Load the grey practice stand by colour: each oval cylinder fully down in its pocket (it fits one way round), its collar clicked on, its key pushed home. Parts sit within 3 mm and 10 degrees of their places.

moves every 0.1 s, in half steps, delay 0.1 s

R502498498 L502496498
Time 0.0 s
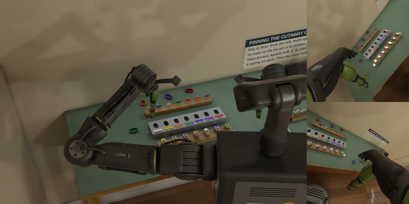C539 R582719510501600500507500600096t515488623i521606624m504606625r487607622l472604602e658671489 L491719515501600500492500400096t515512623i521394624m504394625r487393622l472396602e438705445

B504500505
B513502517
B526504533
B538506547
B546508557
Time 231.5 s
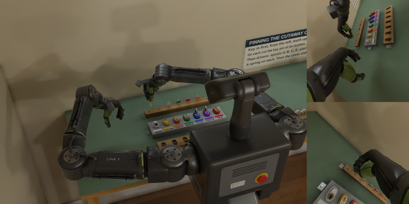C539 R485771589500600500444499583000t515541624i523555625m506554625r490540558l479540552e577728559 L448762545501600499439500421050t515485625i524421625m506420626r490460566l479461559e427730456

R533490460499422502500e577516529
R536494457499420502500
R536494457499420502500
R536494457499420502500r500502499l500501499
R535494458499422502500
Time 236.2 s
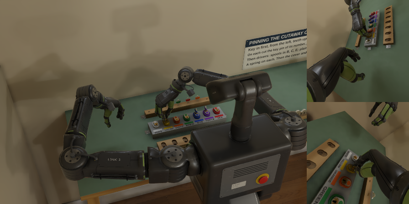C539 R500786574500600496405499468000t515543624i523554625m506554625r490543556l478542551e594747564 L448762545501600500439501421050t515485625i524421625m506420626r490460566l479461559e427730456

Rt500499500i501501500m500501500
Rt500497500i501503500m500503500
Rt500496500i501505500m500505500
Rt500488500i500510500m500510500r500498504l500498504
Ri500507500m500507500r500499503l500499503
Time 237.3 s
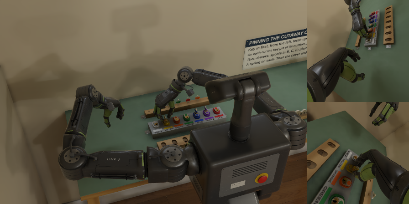C539 R500786574500600496405499468018t515530624i524564625m506563625r490541564l478539557e594748564 L448762545501600499439500421050t515485625i524421625m506420626r490460566l479461559e427730456

R504492499t500494500i500506500m500506500r500500502 L504498501t500494500i500506500m500507500
R509468498502500501500t500484500i500516500m500516500l501500502 L514498510500494500500t500488500i500512501m500513500
R518444501506502500500r500499501e514464508 L527500523500488500500t500488500i500512501m500513500
R543440504506506500500i500509500 L549502540499480502500t500489500i500508500m500506500
R570452509504512499500 L564504557499474502500t500496499i500506499m500505499
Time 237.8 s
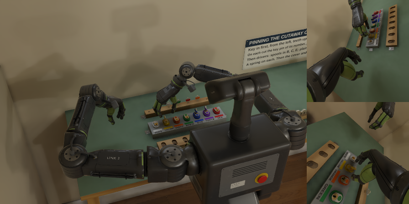C539 R504777574501600499405500470048t515515624i524579625m506579625r490540566l479539560e599742566 L453763550501600499446500416024t515473625i524433626m506434626r490460566l479461559e427729460

R592468515500516500500 L575504569502468501500t500500499m500502499
R603480519500518500500 L579504572502466501500t501493498i499507499m500506498r500500499l500500499e513482575
R606486517500518500500 L579506572500464500500t500498500i500501500m500501500r499500500l500500501e519480583
R604486515500518500500 L579504572500464500500t501489497i499505498m500505498r500500499l500500499e526478587
R606488515498518499500 L579506572502464501500t500502501i500497500m500499501r500499500l500500501
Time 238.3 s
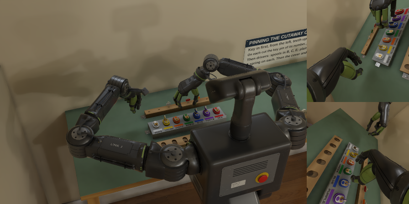C539 R531772579500600500401500486050t515514624i524579625m506579625r490540566l479539560e626741565 L474765570501600498475498403013t515467623i524439625m506438624r490460566l478461559e431725481

R606488515498518499500e593490476 L579504572502464501500i500497501
R607486518501516498500e588488470 L579504572502464499500r500500501
R607484518501516498500e584496465 L579504572502464499500
R604486517498518499500e581496460 L577506571500464500500m500499500
R604488517498518499500e578496455 L575508571500464500500
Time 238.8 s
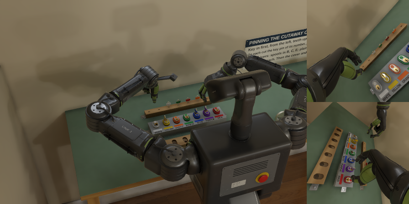C539 R560769585500600500400500502050t515514624i524579625m506579625r490540566l479539560e650739556 L494767590502600498508498400018t515469624i524436626m506437625r490460566l478461560e446720507

R604486517501518498500e573494451 L562508558502466501500
R604486515501518498500e568490449 L547514544502470501500
R604486515501516498500 L533528529500482500500
R604484517500516500500 L521538519
R602484516500518500500 L511542512
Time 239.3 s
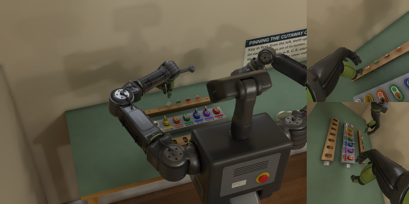C539 R588765590500600500402500519050t515514624i524579625m506579625r490540566l479539560e669737542 L507774602502600498529497404018t515470624i524436626m506436625r490460566l478461560e461722521

R598488515501518498500 L505540504
R582488512501514498500 L500526500
R560490508500510500500 L499508498
R543492504498508499500
R529494502
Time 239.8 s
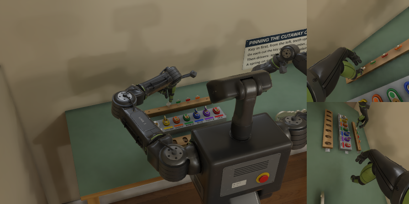C539 R608763594500600499405500531050t515514624i524579625m506579625r490540566l479539560e677736532 L508780603502600498529498404018t515470624i524436626m506436625r490460566l478461560e462725522

R514496502501502498500
hold
hold
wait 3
R495498496 L499496498
L497494497
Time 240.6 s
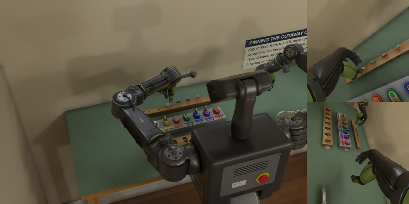C539 R610763594501600499405501532050t515514624i524579625m506579625r490540566l479539560e677736531 L508780603502600498529498404018t515470624i524436626m506436625r490460566l478461560e462725522

hold
R497496497 L499498498
hold
hold
L499510496e502498501
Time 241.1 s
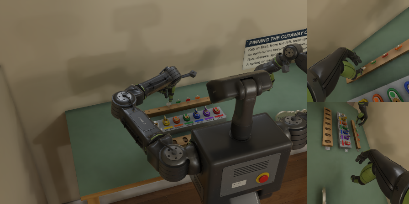C539 R610763594501600499405501531050t515514624i524579625m506579625r490540566l479539560e677736532 L508779603502600498529498404018t515470624i524436626m506436625r490460566l478461560e462725522

L499524496502500501500
L499530496
L497530495
L497520497
hold
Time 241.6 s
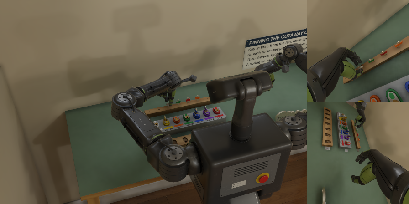C539 R610763594501600499405501532050t515514624i524579625m506579625r490540566l479539560e677736532 L507786602502600499529499404018t515470624i524436626m506436625r490460566l478461560e462728522

hold
Lt500496500i500506500m500505500
Lt500495500
Li500506500m500505500
Lt500496500i500506500m500505500
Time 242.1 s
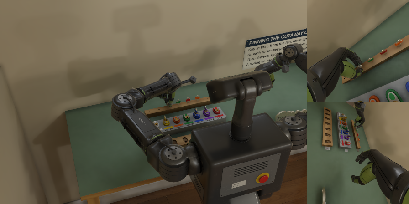C539 R610763594501600499405501531050t515514624i524579625m506579625r490540566l479539560e677736532 L507787602502600499529499404009t515465624i524442626m506441625r490460566l478461560e462728522

Lt500496500i500506500m500505500
Lt499496500i500506499m500505500
Lt499496500m500505500
Lt500497499i499503499m500501499r500500499
Lt501489496i498506498m500504497r500500498l501500498
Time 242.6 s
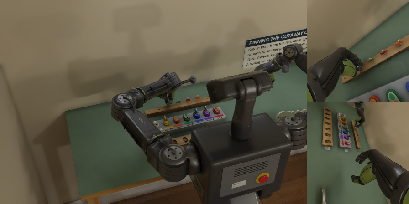C539 R610763594501600499405501532050t515514624i524579625m506579625r490540566l479539560e677736532 L507786603502600499529499404001t515463625i524447626m506447626r490460566l478461560e462728522

Lt502482492i497510496m499507495r500500497
Lt503481492i497511496m499509496r500500497l501500497
L499494496m499509496r500500497
L499474498r500500497l501500497
L499448498r500500497
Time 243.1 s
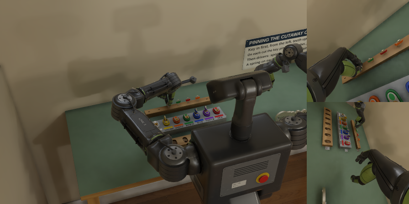C539 R610763594501600499405501532050t515514624i524579625m506579625r490540566l479539560e677736532 L507786602502600499529499404000t515461624i523448626m506447625r490460562l479461557e462727522

L495428490r500500497l500500498
L491422483500502500500r500500497l500500498e489460486
L487440473501522498500e469472472
L487464467501548498500i498511495r500499498l500499498e453490461
L481484459501562498500
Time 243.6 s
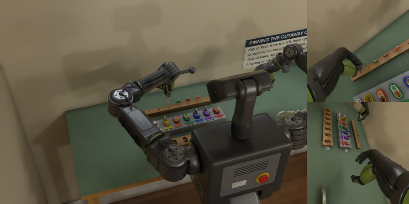C539 R610763594501600499405501531050t515514624i524579625m506579625r490540566l479539560e677736532 L506770598502600499517499402000t515461624i523448626m506447625r491460558l479461553e455720515

L479490452502570499500
L479494446502572499500r499499499l500499499
L477496443500572500500
R501498498 L477498443500572500500
L475496444501572498500r500498499l500499499
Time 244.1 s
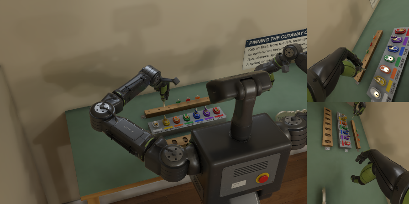C539 R610763594501600500405501531050t515514624i524579625m506579625r490540566l479539560e677736532 L500768585502600500454501411000t515461624i524448626m506447625r490459557l478459552e441726502

L475498444501572498500
L475498444500572500500
L478498447500566500500
L482496455500556500500e496510493
L487498467500542500500e499504498
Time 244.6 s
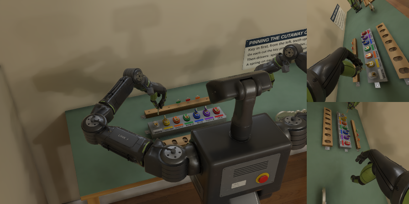C539 R610763594501600499405501532050t515514624i524579625m506579625r490540566l479539560e677736532 L495767571503600500410503456000t515461624i524448626m506447625r490457556l478458551e438733497

L492498479500526500500
L495498488500512500500
L497498495498504499500
hold
hold
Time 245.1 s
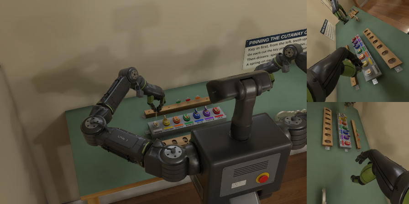C539 R610763594501600499405501531050t515514624i524579625m506579625r490540566l479539560e677736532 L493767567504600500404504473000t515461624i524448626m506447625r490457556l478458551e438733497

hold
L495514494504494493500
L492528491506490487500
L490532493
L495528494501498496500
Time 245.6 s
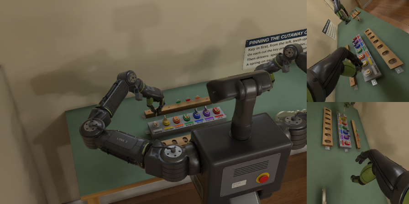C539 R610763594501600499405501531050t515514624i524579625m506579625r490540566l479539560e677736532 L492771567509600502406509468000t515461624i524448626m506447625r490457556l478458551e435737493

L499524498
L501518498
L501514498
L499510498
L499506498
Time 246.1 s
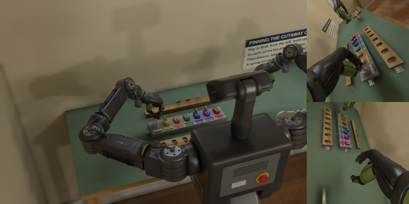C539 R610763594501600499405501532050t515514624i524579625m506579625r490540566l479539560e677736532 L492776567510599502406510468000t515461624i524448626m506447625r490457556l478458551e435739492

L499504498
hold
hold
L499504496t504477490i496514494m499511494
L500508494498500499500t506462478i494521489m498519488r500500501l501501501
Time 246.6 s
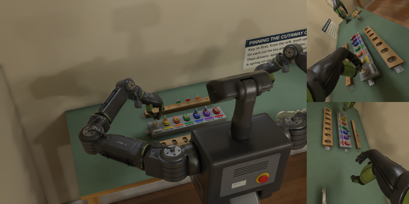C539 R610763594501600499405501532050t515514624i524579625m506579625r490540566l479539560e677736532 L492777567510599503406510468000t515460624i523448626m506447625r490457556l478458551e435739492

L499514496t509453467i493527484m498524483
L499518498498500499500i493528484
L499520498t509454467r500500499l500499500
L497520497l500499499
L497520497
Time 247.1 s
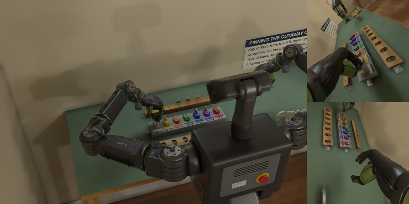C539 R610763594501600499405501532050t515514624i524579625m506579625r490540566l479539560e677736532 L492780566511599501406511468000t515459623i524448626m506448624r490457556l478458551e435741492

L497522497
L499522498e500502500
L499522498
L499522498
L499526498
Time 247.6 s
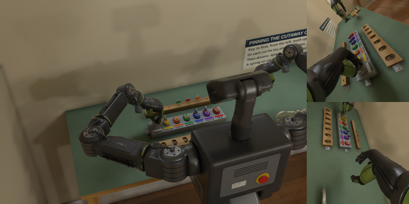C539 R610763594501600500405501531050t515514624i524579625m506579625r490540566l479539560e677736532 L492784566511599502406511468000t515459623i524448626m506448624r490457556l478458551e435742492

L499524498
L499528498
hold
L498528499
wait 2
L498514499
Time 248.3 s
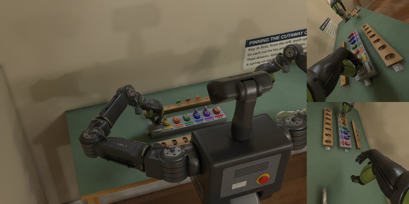C539 R610763593501600500405501531050t515514624i524579625m506579625r490540566l479539560e677736532 L492784566511599503406511468000t515459623i524448626m506448624r490457556l478458551e435742491

L498504499t506463478i494521489m499518489
L498502499t502486495i498508497m500507497
Lt500501500i500499500m500499500
Lt500503500i500497500m500497500
Lt500504499i500495499m500495499
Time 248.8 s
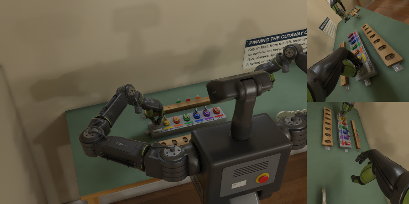C539 R610763594501600499405501532050t515514624i524579625m506579625r490540566l479539560e677736532 L492784566511599501406510468000t515461624i524447626m506446625r490457556l478458551e435742492

Lt500509500i500487500m500490500r500500503l500502504
Lt500509501i499489500m500492501r500501504l500501503
Lt500505501i499494500r500502507l501502506
L501496498t500501501i500501500r500501504l500501503
Li500502500r499499503l500500503
